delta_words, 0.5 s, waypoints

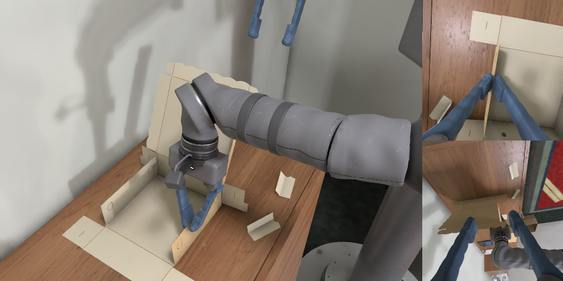R 123 305 722, -25 88 -40, 86 0 -52, 60. L -38 566 443, -10 98 -18, -85 1 53, 0. Camera 1426, 0 63 77, 100 0 0

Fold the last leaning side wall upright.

R right 0 tipaway 0 L left 27 near 14 ccw 1 tipleft 1 open 24
